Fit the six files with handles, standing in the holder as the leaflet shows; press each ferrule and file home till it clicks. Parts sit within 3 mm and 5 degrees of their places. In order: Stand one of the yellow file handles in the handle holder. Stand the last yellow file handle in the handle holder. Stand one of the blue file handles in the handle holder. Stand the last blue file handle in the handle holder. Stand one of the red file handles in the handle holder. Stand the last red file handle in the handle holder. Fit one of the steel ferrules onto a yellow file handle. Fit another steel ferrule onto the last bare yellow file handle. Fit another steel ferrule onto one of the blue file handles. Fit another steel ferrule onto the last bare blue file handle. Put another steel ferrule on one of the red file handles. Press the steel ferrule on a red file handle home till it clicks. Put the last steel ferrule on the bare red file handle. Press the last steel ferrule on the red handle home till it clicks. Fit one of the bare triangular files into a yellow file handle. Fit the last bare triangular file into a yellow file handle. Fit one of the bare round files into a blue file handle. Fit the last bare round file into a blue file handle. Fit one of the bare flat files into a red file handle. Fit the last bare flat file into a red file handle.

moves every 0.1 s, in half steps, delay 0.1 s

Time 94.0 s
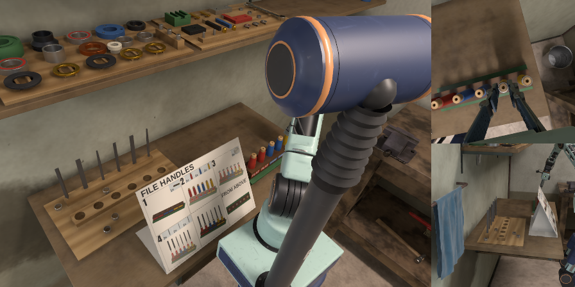C541 R603702516483596520573499568024e578588437

R498492499
hold
hold
hold
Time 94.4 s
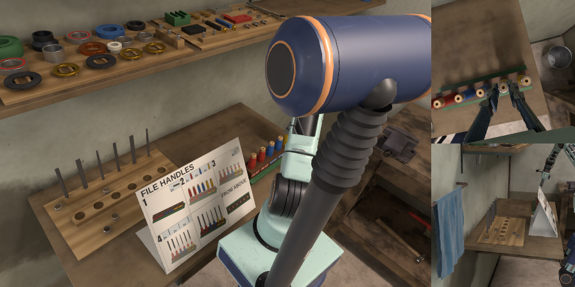C541 R603700516483597520573499568024e577587436

R501506498
R501510498
R498510499
R498504499497500501514
hold
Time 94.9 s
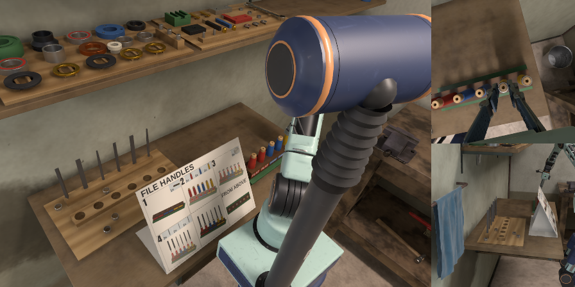C541 R603702516483596520573499568024e578588437

hold
hold
R499500502
R484494511
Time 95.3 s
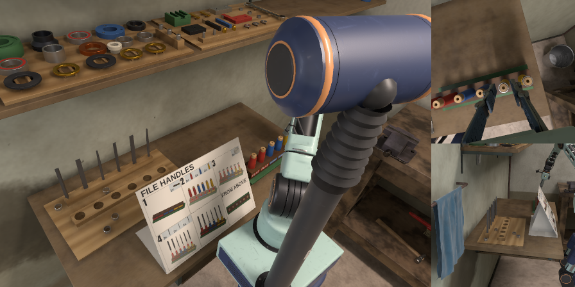C541 R603702515482597519573500568038e578588437

R461486521
R431482517
R411482502501500498500
R401484482e436464477
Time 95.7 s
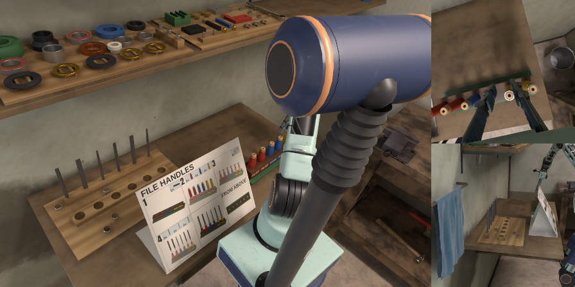C541 R594699519482597518573501568038e573587437

R401488463499500497500e439460469
R402492453496500499500e445460463
R406496448496500499500
R405498443496498499500
